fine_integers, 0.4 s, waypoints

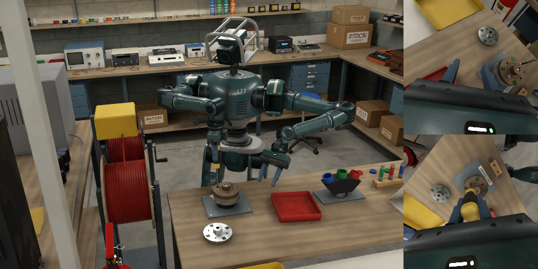R 490 45 248, 0 0 -100, -100 -7 0, 29. L 487 250 159, 67 -23 -71, -32 -95 0, 50. Base. Camera 1789 441 962, -86 -30 -42, -32 95 -3
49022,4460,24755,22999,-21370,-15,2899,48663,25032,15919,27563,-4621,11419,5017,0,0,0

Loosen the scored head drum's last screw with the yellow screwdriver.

49338,4567,24462,30359,-8037,3,0,48701,25040,15902,27563,-4619,11413,5016,-4,10,-2
